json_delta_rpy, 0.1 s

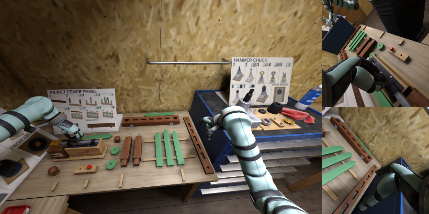R 469 -299 188, 0 0 -100, 100 0 0, 81, tips 13 -10 103, 18 89 104, 3 90 105. L 560 361 138, 4 24 -97, 16 96 24, 22, tips 14 -20 104, 20 -55 105, 5 -54 105. Base. Camera 154 -14 615, 78 -14 -61, -16 -99 2

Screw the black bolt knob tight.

{"left": {"position": {"x": -0.5, "y": 0.0, "z": 0.1}, "rotation": {"roll": 0.0, "pitch": -0.1, "yaw": -12.4}, "grip": 0.09}}
